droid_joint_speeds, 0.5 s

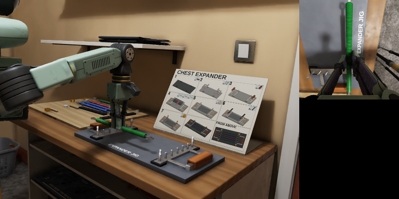R joints 115 106 -67 115 -65 102 97, 462 -317 86, 0 0 -100, -100 1 0, 15. Torso joints 557. Base. Camera -177 -998 354, 75 64 -19, 66 -75 5

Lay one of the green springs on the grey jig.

[0.00, -0.01, -0.16, -0.26, -0.13, -0.03, -0.30, 0.94, -0.001, 0.000, 0.000, 0.000]
